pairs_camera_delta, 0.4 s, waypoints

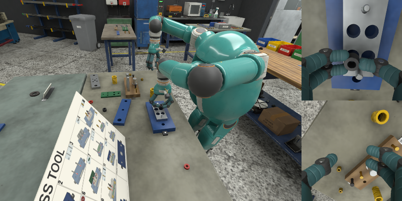R 18 -220 989, -3 82 57, -56 46 -69, 45, tips 0 -32 146, 12 31 147, -12 30 146. L 56 35 832, -3 82 57, -98 8 -17, 12, tips 0 17 129, 12 -12 131, -12 -12 131. Base. Camera 553, 3 -82 -57

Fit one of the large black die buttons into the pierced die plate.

R: position x=+0 y=+0 z=+0 grip=+1 thumb thumb_x=+0 thumb_y=+0 thumb_z=+0 index index_x=+0 index_y=+0 index_z=+0 middle middle_x=+0 middle_y=+0 middle_z=+0 | L: position x=+0 y=+1 z=+1 rotation rx=+0.3 ry=+1.2 rz=-1.6 grip=-12 thumb thumb_x=+0 thumb_y=-3 thumb_z=-1 index index_x=+0 index_y=+5 index_z=-3 middle middle_x=+0 middle_y=+4 middle_z=-2 | base forward=+0 left=+0 turn_left=+0.0
